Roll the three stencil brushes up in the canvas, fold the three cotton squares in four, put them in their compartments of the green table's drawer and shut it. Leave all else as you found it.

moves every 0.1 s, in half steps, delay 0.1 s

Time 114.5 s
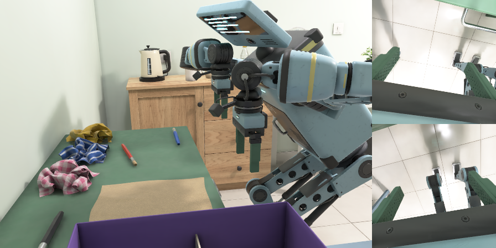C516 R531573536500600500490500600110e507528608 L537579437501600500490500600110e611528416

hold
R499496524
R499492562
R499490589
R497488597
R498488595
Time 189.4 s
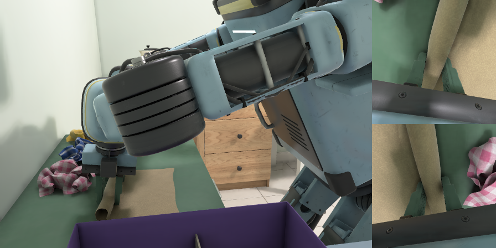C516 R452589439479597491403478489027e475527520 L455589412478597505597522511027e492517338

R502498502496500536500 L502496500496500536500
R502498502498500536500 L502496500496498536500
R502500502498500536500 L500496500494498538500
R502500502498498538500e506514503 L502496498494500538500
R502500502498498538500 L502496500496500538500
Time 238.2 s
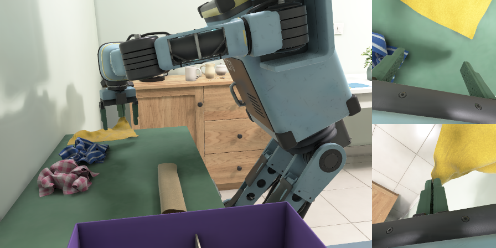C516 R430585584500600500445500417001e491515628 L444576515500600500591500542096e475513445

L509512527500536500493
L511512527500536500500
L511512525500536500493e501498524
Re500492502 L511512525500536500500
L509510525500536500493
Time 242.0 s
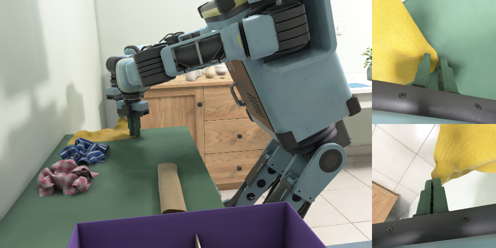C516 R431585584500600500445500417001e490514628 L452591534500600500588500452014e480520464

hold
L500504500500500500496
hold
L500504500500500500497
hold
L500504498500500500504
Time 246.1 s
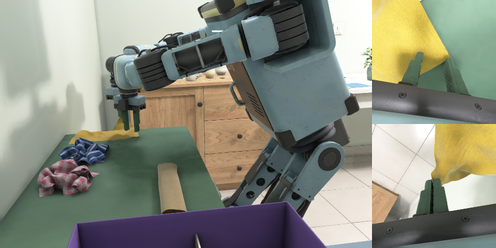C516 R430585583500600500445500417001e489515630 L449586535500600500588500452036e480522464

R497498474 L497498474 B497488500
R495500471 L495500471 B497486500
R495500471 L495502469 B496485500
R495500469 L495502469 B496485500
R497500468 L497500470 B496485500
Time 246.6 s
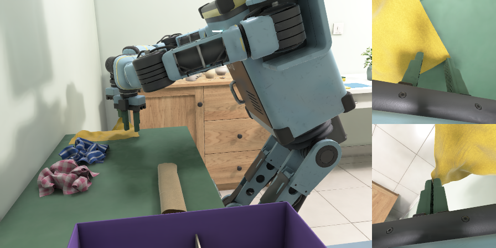C516 R430585584500600500445500417001e487516633 L449586535500600500588500452036e480523464

R496500465 L495500467 B496485500
R495500469 L495500469 B496485500
R497500472 L497500472 B496485500
R497500474 L497500472 B497486500
R497500474 L497500474 B497488500
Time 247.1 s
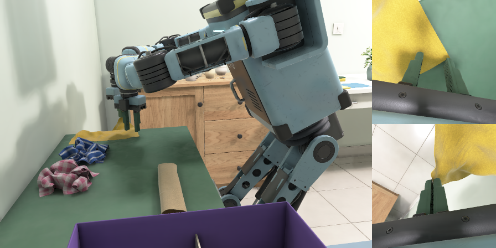C516 R431585583500600500445500417001e484517636 L449586535500600500588500452036e480523464

R496500477 L496500477 B497489500
R496500479 L496500479 B498491500
R497498486 L497500486 B498492500
R497500488 L497500488 B498494500
R499500490 L499500492 B499496500
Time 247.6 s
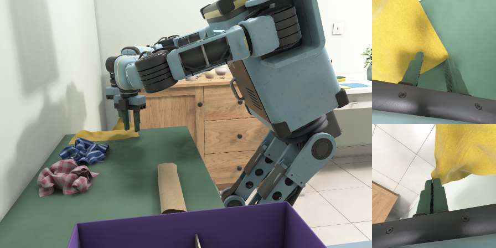C516 R430585584500600500445500417001e482518639 L449586535500600500588500452036e481523464

L500500496
hold
hold
hold
hold
R500500500 L506514505
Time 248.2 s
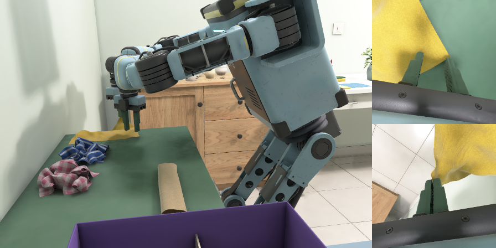C516 R430585583500600500445500417001e482518639 L449586535500600500588500452036e481523464

L509526507
L508522505
L502512502
L500510500
L500510500
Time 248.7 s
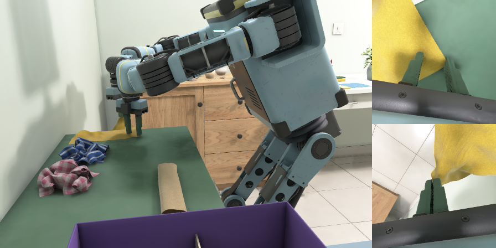C516 R430585583500600500445500417001e482518639 L451590536500600500588500452036e482526466

hold
hold
L498504500500500500493
hold
hold
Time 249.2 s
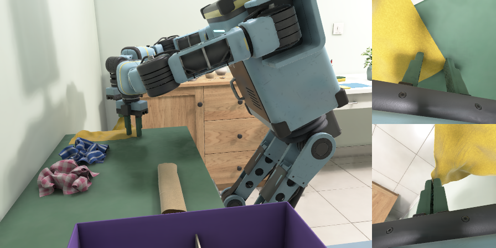C516 R430585583500600500445500417001e482518639 L451591536500600500588500452029e482526466

hold
L500504498500500500494
hold
hold
hold
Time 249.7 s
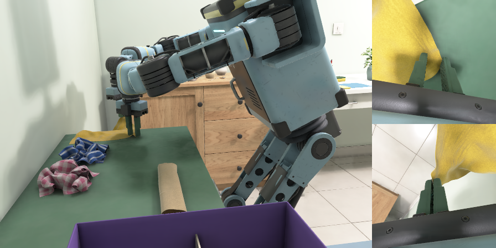C516 R430585583500600500445500417001e482518639 L451591536500600500588500452023e482526466

L500504500500500500494
hold
L500504500500500500494
hold
L500504498500500500496
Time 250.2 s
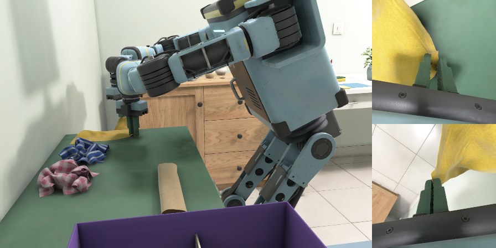C516 R430585583500600500445500417001e482518639 L451591536500600500588500452012e482526466

hold
hold
L500504500500500500495
hold
hold
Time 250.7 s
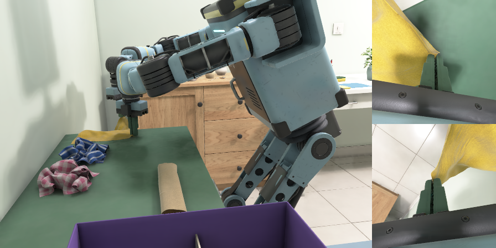C516 R430585583500600500445500417001e482518639 L451591536500600500588500452001e482526466

hold
hold
hold
hold
hold
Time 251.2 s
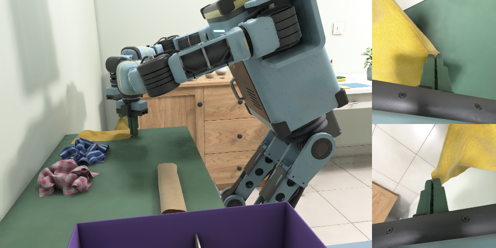C516 R430585583500600500445500417001e482518639 L451591536500600500588500452001e482526466

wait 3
R507472495496488500500 L498476498502492500500
R513444491492480497500 L496450496504486500500
R515430488492492497500 L495436493504484502500
R518432484492510495500 L499438494504486502500
R518430482490518495500 L499436488506490501500
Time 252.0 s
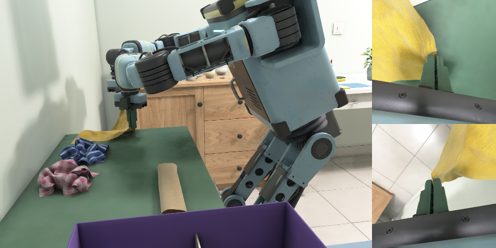C516 R433575582501600496451497413001e482515641 L450582535499600502591502459001e481523463

R518432482490520495500 L502434482508494501500e494470463
R518432484492520495500 L504432480508496501500e496468459
R518432484492520495500 L504430480510496501500
R516432482490520497500e501472506 L504430480510496501500
R520434480490518495500 L504432478508496501500
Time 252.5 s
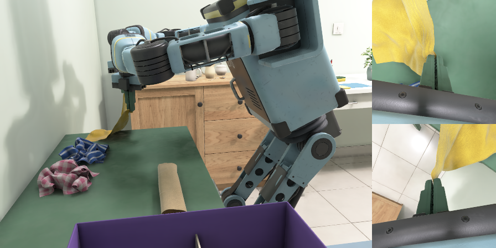C516 R438554577503599487435492425001e483508644 L450562530497599511594507466001e480514451

R531440471492518495500 L504432478508498501500
R546452463492520495500 L506434477510498501500
R553454457490520495500 L517442468510496499500
R553454457490518495500 L530450459508496499500
R551454457492518495500 L539454456508498499500
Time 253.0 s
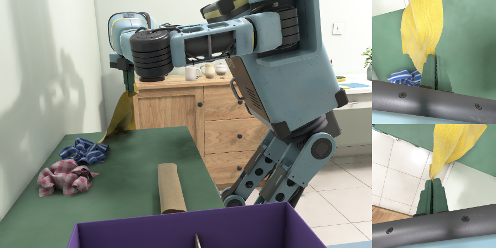C516 R447541569504598478423489437001e483504644 L453546524496598518595510469001e481510443

R553454457492520495500 L539454456510498499500
R553454457490520495500 L539456456510496497500
R553458459490518495500e493478493 L539456456508496497500e524486444
R550474467494512495500 L539456454508498499500e526484444
R548488479496504498500 L539456456508498499500e528488449
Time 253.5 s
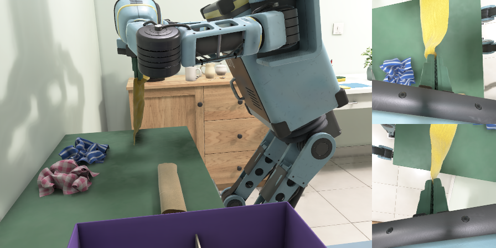C516 R462529557503595470413488453001e482500643 L463534512496596527596511473001e487507428

R546496485496502498500 L542472468506498499500e524494460
R546498487 L544490481504498498500
R548498487498502498500 L548498487502498498500
R548496485 L548498487502498498500
R548496485498502500500 L548498485502498498500
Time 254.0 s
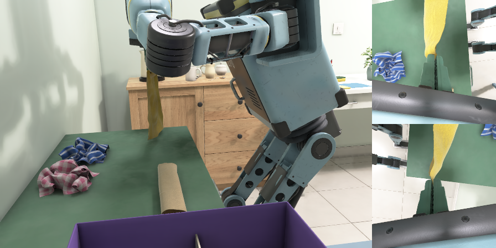C516 R475527552504595468411488456001e481498642 L475527504496595532596512476001e493506417

R544498486498502500500 L548498485502498498500
R527500491498502498500 L546498485502498498500
L544498486502498498500
L527498493
hold
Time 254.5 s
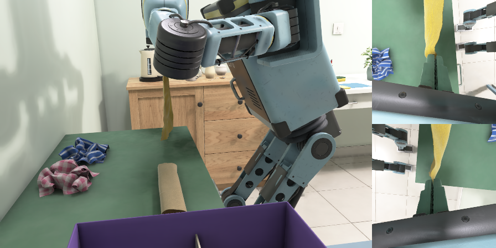C516 R483526550504594466410488458001e480498641 L488527500496594534597512478001e498506411

L500500500500500500500
hold
L500500500
hold
hold
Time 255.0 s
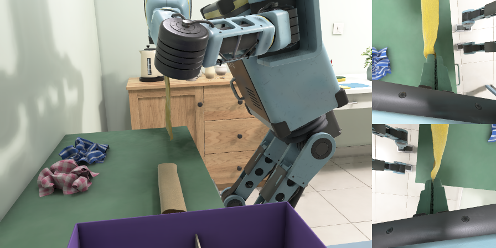C516 R483526550504594466410488458001e480498641 L489527499496594534597511478001e498506411

hold
hold
hold
hold
hold
